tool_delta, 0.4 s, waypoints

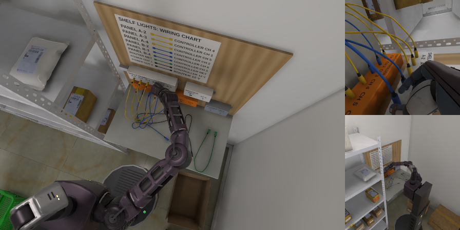R -62 907 462, 22 79 57, -93 0 36, 11, tips 13 22 104, 13 56 105, 6 36 57, -8 34 52, -18 33 47. Base. Camera 1977, 1 94 33, 100 -1 0

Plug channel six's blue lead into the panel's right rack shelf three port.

R511498495497448497497t500502500i500499500m500499504r500500503l500500502 B500500500
